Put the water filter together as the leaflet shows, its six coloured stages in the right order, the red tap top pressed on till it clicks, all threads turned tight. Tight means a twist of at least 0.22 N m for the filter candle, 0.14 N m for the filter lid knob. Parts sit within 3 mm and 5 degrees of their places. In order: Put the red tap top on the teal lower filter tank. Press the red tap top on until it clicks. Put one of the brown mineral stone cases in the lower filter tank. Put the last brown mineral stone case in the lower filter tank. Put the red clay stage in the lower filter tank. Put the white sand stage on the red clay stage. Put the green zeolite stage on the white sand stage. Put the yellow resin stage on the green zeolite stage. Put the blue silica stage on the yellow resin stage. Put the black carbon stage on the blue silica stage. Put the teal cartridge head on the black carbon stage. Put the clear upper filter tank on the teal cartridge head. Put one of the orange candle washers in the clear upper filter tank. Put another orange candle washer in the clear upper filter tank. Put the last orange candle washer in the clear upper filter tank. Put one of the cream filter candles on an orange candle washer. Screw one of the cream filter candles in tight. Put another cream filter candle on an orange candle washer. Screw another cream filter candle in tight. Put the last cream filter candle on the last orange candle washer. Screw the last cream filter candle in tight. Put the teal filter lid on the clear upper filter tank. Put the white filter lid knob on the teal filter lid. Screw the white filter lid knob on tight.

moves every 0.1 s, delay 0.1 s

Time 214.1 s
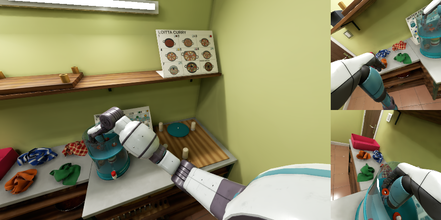C530 R405633370492599493411496545020t521536653i534576655m509577655e526634326 L356616281500600501555500417119t521513652i530370654m506370654e362597148 E467531

Rt500507499i499497499
hold
hold
R500500500500499500500t500504499i500499499m500498499
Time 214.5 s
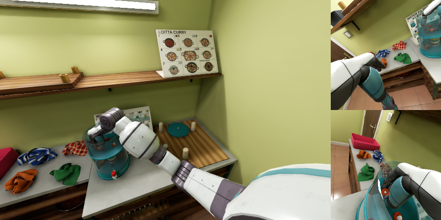C531 R405633370492599493411496545021t521535653i534575654m509577654e527634326 L356616281500600501555500417119t521513652i530370654m506370654e362596148 E467531

R500501500t500500499i501500500m500499500
Ri500501500m500501500
Rt500499500
Ri499501500m500502500
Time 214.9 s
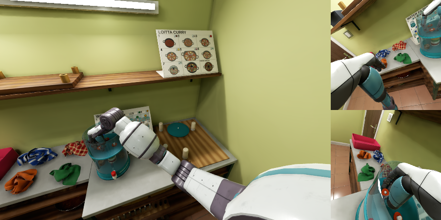C531 R405633370492599493410496544023t521534653i534576654m509578654e527634326 L356616281500600501555500417119t521513652i530370654m506370654e362596148 E467531

R500500501t500499500i500502500m500502500
R500497501t500495500i500506500m500506500
R501493500t500490500i500512500m500511500
R501484499t500489500i500513500m500512500
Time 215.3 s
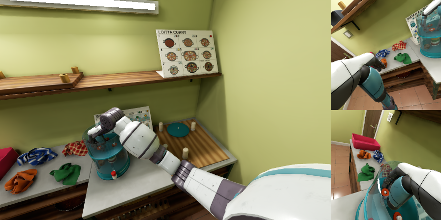C531 R406632370492599493410496544030t521531653i534581654m509582654e526634327 L356616281501600500555500417119t521513652i530370654m506370654e362596148 E467531

R500475499i500510500m500509500
R499462500t500497500
R500452500
R502448501500501500500t500501500
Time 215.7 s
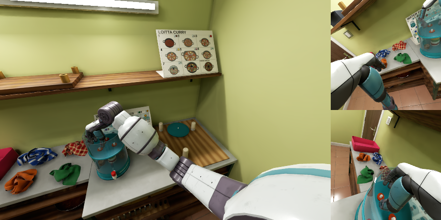C531 R406619370492599493411496544050t521522653i534593654m509593654e522628332 L356616281500600501555500417119t521513652i530370654m506370654e362596148 E467531

R505450503
R512460507500502499500
R520470511501503499500
R531483518502504499500
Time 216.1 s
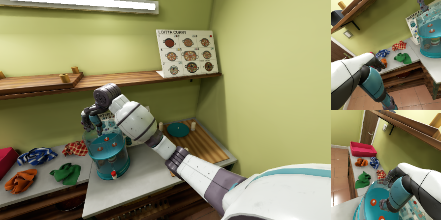C530 R410599372492600494412496547050t521523653i534593654m509593654e520620338 L356616281501600501555500417119t521513652i530370654m506370654e362596148 E467531

R541492525503506498500
R548502531504509498500
R550510534505511497500
R549517536505511497500
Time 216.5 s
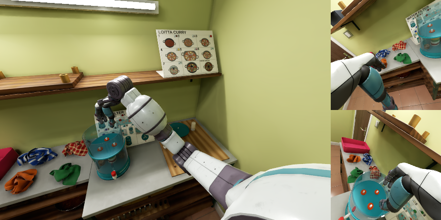C531 R428597384494600500417495556050t521523653i534593654m509593654e535620341 L356616281501600501555500417119t521513652i530370654m506370654e362596148 E467531

R547521538505512496500
R545524539505513495500
R543525540505513495500
R541525543505513495500
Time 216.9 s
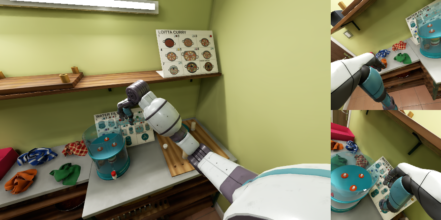C531 R448607401500600508429495570050t521523653i534593654m509593654e551623341 L356616281501600501555500417119t521513652i530370654m506370654e362596148 E467531

R540525545506513495500
R538525546506513495500
R536526547505513494500
R534526548504512494500
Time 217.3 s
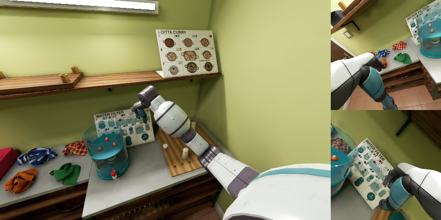C531 R466617421510598514444494582050t521523653i534593654m509593654e561622341 L356616281501600501555500417119t521513652i530370654m506370654e362596148 E467531

R531528549504512495500
R529530550504511495500
R527532550504510495500
R524536548504509496500
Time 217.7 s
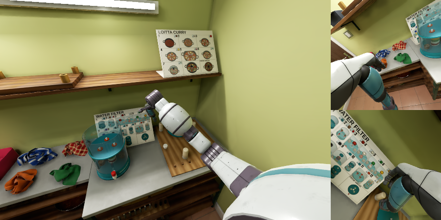C531 R480630443520597516458494591050t521523653i534593654m509593654e562620342 L356616281500600501555500417119t521513652i530370654m506370654e362596148 E467531

R521540545503507497500
R516542537502505497500
R511539528502504498500
R505533516
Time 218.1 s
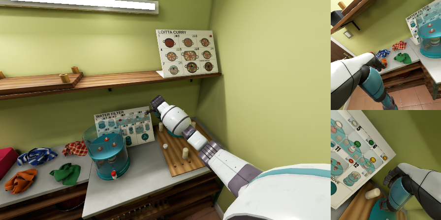C531 R489647461527595515467494594050t521523653i534593654m509593654e557619343 L356616281500600501555500417119t521513652i530370654m506370654e362596148 E467531

R501524506
R499513501
R498504500501500500500
hold
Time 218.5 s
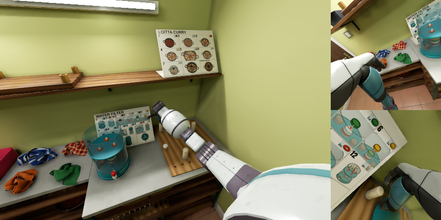C531 R491655464527595516468493595050t521523653i534593654m509593654e556620342 L356616281500600501555500417119t521513652i530370654m506370654e362596148 E467531

hold
hold
hold
R499507505
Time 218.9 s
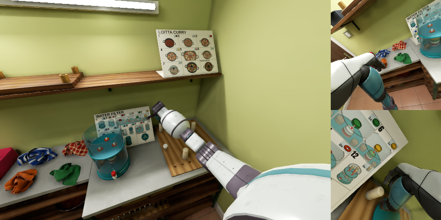C531 R490656464527595517469493595050t521523653i534593654m509593654e556621342 L356616281501600501555500417119t521513652i530370654m506370654e362596148 E467531

R498514510
R498519509
R498521506
R499520502
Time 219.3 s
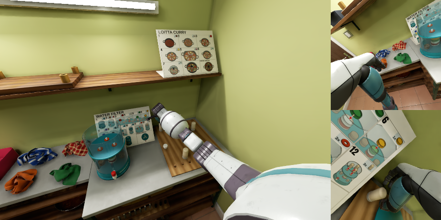C531 R490663468527595516469493595050t521523653i534593654m509593654e553620343 L356616281500600500555500417119t521513652i530370654m506370654e362596148 E467531

R500516500
R500508500
R500503500
R500500500
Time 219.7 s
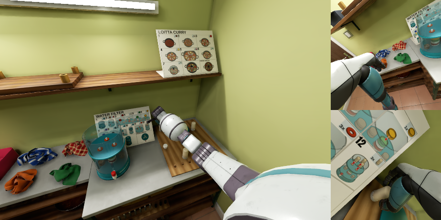C531 R489667468527595516469493595050t521523653i534593654m509593654e552621342 L356616281500600501555500417119t521513652i530370654m506370654e362596148 E467531

hold
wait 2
Rt500502500i500499500m500498500
R500500500500499500500t500505500i500496500m500495500
Rm500495500
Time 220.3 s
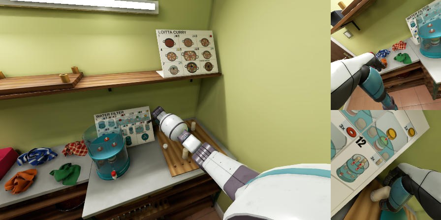C531 R489667468527595517468493594046t521525653i534591654m509591654e552621342 L356616281501600501555500417119t521513652i530370654m506370654e362596148 E467531

R500500500500500500500t500504500i500496500m500495500
Rt500503500i500496500m500495500
Rt500503500i500496500m500495500
Rt500503500i500496500m500495500
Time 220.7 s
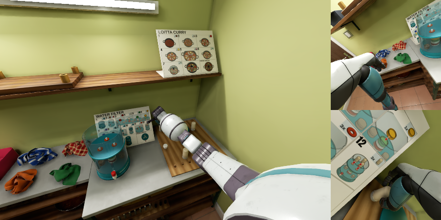C531 R489667468527595517468493594036t521529653i534586654m509585655e552621342 L356616281500600501555500417119t521513652i530370654m506370654e362596148 E467531

Rt500504500i500496500m500499500
Rt500499500i500496500
Ri500496500
Rt500503499i500499500m500497499
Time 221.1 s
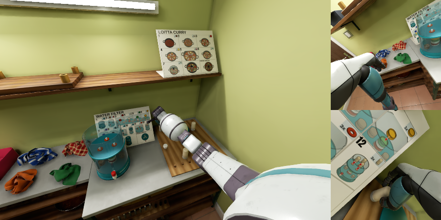C531 R489667468527595517468493594034t521529653i534582655m509585655e552621342 L356616281500600501555500417119t521513652i530370654m506370654e362596148 E467531

R500499500t501511498i499498499m500495498
R500494500t501514497i499497499m499494498
R500486500
R500473499i500496499
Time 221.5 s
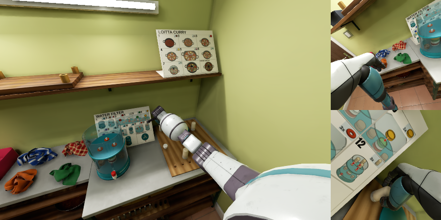C531 R489665468527595517468492594031t522532653i533582654m509584654e553621342 L356616281501600501555500417119t521513652i530370654m506370654e362596148 E467531

R500463496i500495499m500494498
R499454488500498500500t501513498i499494499m500493498e514493505
R497448479500495500500t501514497i499493498m500492497
R496448469500492500500t501516496
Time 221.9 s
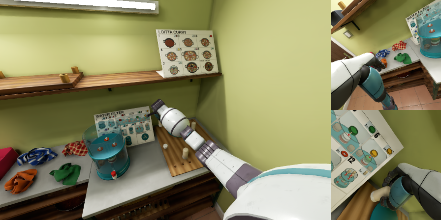C531 R489645463526595519465492593030t522532653i533582654m509583654e559618344 L356616281501600501555500417119t521513652i530370654m506370654e362596148 E467531

R494451461499489500500
R492456455499486499500
R489460452499483499500t501515497
R485465449498480500500
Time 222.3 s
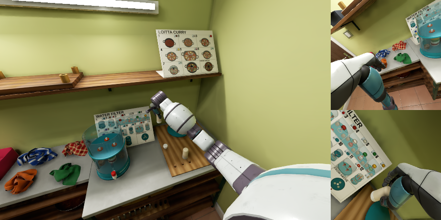C531 R485626444523594524446491584030t522532653i534582654m509583654e569619342 L356616281501600501555500417119t521513652i530370654m506370654e362596148 E467531

R482466449498478500500
R478469450499475500500
R476471453499474500500
R473474456498473500500
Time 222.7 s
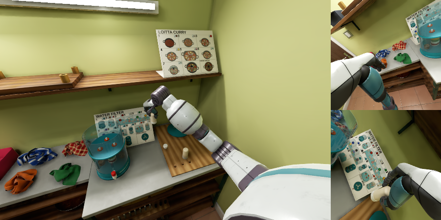C531 R476612423513594531420492559030t522532653i534582654m509583654e576617342 L356616281501600501555500417119t521513652i530370654m506370654e362596148 E467531

R470475460498473500500
R467475465499473500500
R465475468499473501500
R461475470498473501500
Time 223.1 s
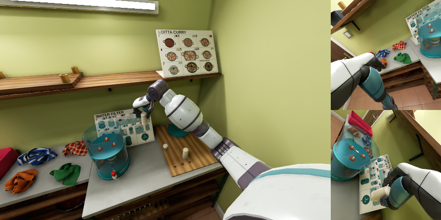C531 R462601407501594534403493523030t522532653i534582654m509583654e572613346 L356616281500600500555500417119t521513652i530370654m506370654e362596148 E467531

R457476472498473500500
R453475475499473500500
R449474478499473501500
R445476482499474501500
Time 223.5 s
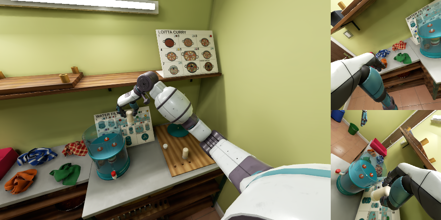C531 R442591395488595531402493483030t522532653i534582654m509583654e556607352 L356616281500600500555500417119t521513652i530370654m506370654e362596148 E467531

R443480485499476500500
R445487488500479500500
R449495492500483501500t500516496
R459506495500488501500
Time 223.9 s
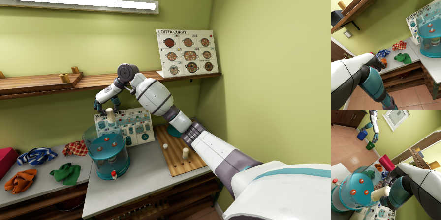C531 R418585390480595525412493453030t522532653i534582654m509583654e534598355 L356616281500600500555500417119t521513652i530370654m506370654e362596148 E467531

R470515497500492500500
R481527499500495500500
R488537499
R495543500500499501500
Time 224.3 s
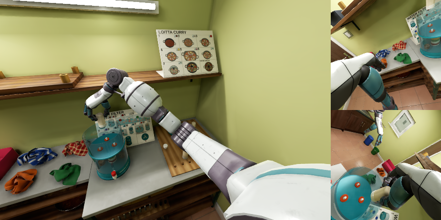C531 R408597389478595522416494445030t521532653i534582654m509583654e526601353 L356616281501600500555500417119t521513652i530370654m506370654e362596148 E467531

R499542501
R501535500
R501524499
R500511499
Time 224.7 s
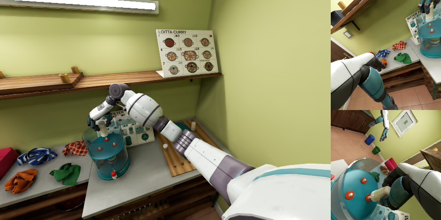C531 R407612389477595522417493445030t521532653i534582654m509583654e529608349 L356616281500600501555500417119t521513652i530370654m506370654e362596148 E467531

hold
hold
hold
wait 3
R501505500500500499500
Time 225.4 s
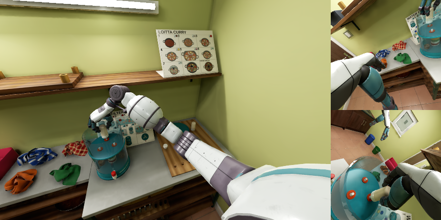C531 R407613389477595522417493445030t521532653i534582654m509583654e529608349 L356616281501600500555500417119t521513652i530370654m506370654e362596148 E467531

R501511500499500498500
R500512500
R500508501
R500507501
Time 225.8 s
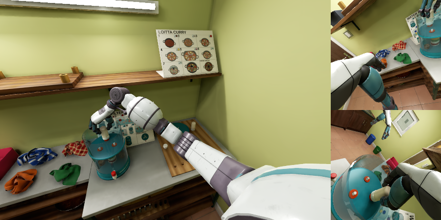C531 R407617389479595522417494445030t521532653i534582654m509583654e529610348 L356616281501600500555500417119t521513652i530370654m506370654e362596148 E467531

R500506500
R500504500500501500500
R500503500500503500500
R499503500500509500500
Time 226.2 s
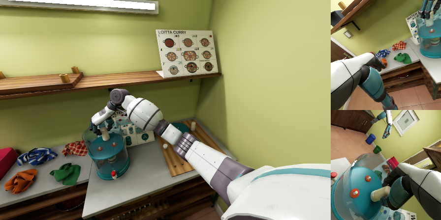C530 R407618389479595522416494446030t520532653i534582654m509583654e530610348 L356616281500600501555500417119t521513652i530370654m506370654e362596148 E467531

R499503500500514500500
R499503500500518500500
R499503500500519500500
R499502500500519500500
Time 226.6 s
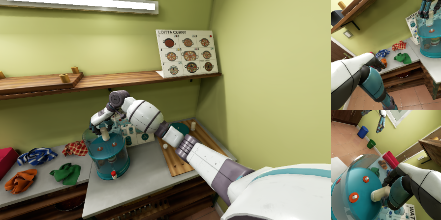C530 R407618389484595526406494466030t520532653i534581654m509584654e532614346 L356616281501600501555500417119t521513652i530370654m506370654e362596148 E467531

R498502500500518500500t503515496m500492498
R499502500500516500500
R499502500500513500500
R499502500500508500500
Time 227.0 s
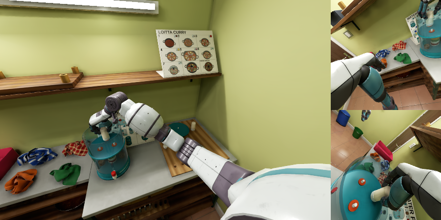C530 R407618389491595529401493490030t520532653i534582654m509584654e532616344 L356616281501600501555500417119t521513652i530370654m506370654e362596148 E467531

hold
hold
hold
Rt504515497
hold
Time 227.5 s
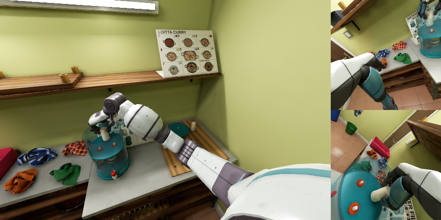C530 R407618389492595529400493494030t520532653i534581654m509584654e532617344 L356616281500600501555500417119t521513652i530370654m506370654e362596148 E467531

hold
R500503501t502508498i499497499m500496499
Rt499500500i500499500m500500501
Ri500501500m500501500
Rt500499500
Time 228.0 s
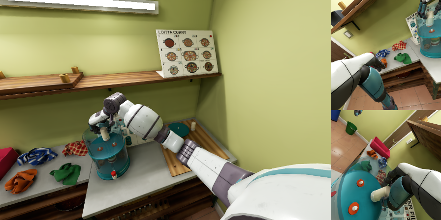C530 R407618389492595529400493494032t520530653i534582654m509585655e532617344 L356616281500600501555500417119t521513652i530370654m506370654e362596148 E467531

Ri500501500m500501499
R500500500t500499500i500501500m500501500
R500491500t500496500i500506500m500505500
R500482500t501495500i500507500
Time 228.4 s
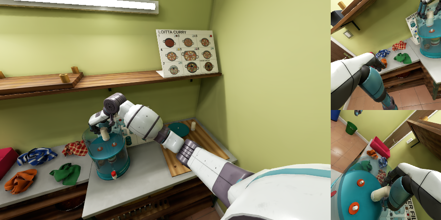C531 R407617389492595529400494494036t520529653i534585654m509587654e532616344 L356616281501600500555500417119t521513652i530370654m506370654e362596148 E467531

R500478500499500500500t501497500
R501481500496500500500
R501488502492499501500
R501495504489499501500
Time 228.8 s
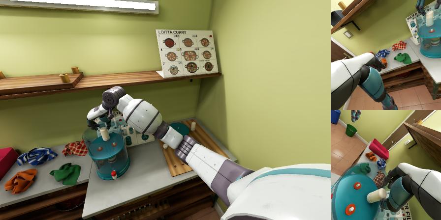C530 R407609389491597523400492494044t521526653i534590654m509590654e529612347 L356616281500600501555500417119t521513652i530370654m506370654e362596148 E467531

R501500504487499501500
R501498504487499501500
R501498503488499501500
R501499502491499501500
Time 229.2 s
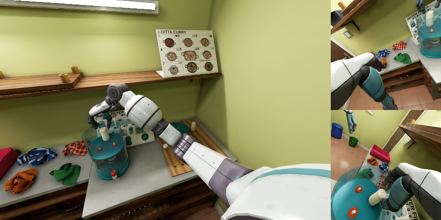C531 R408609389490599505401490494044t521526653i534590654m509590654e526611347 L356616281500600501555500417119t521513652i530370654m506370654e362596148 E467531

R501500501495500501500
hold
hold
R500501500
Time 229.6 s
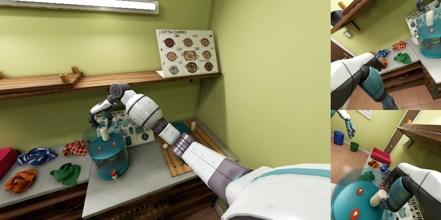C531 R408609389489599500401489495044t521526653i534590654m509590654e526611347 L356616281500600501555500417119t521513652i530370654m506370654e362596148 E467531

hold
hold
R500501501
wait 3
R500500500500504500500t500504500i500498500m500497500
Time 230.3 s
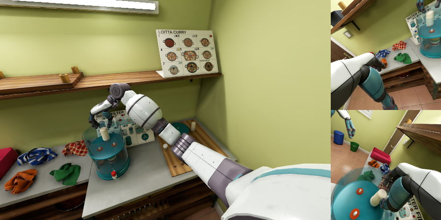C531 R408609390489599500401489495044t521526653i534590654m509590654e526611347 L356616281500600501555500417119t521513652i530370654m506370654e362596148 E467531

R500500499500508500500t500507500i500494500m500493500e501507495
R500501499500506500500t500510500i500491500m500490500
Rt500509500i500490500m500495500
Rt500503500i500496500m500495500
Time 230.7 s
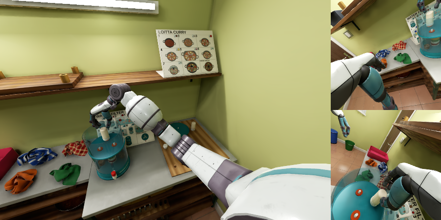C530 R408609390489599501401489502028t521534653i534583654m509582654e526612346 L356616281500600501555500417119t521513652i530370654m506370654e362596148 E467531

Rt500502500i500496500m500497500
Ri499500500m500498500
Rt501511497i499494499m499495498
Rt500501500i500499500m500499500
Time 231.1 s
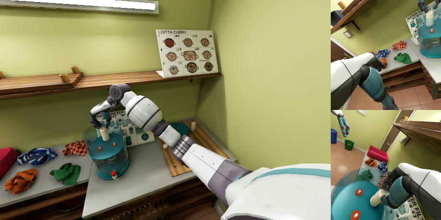C531 R408609390489599501401489502021t521537653i533579654m509579654e526613345 L356616281501600501555500417119t521513652i530370654m506370654e362596148 E467531

Rt501505499i500498499m500497499
Rt501510497i499495498m500495498
Rt500497501i500502501m500501501
Rt500501500i500500501m500499500
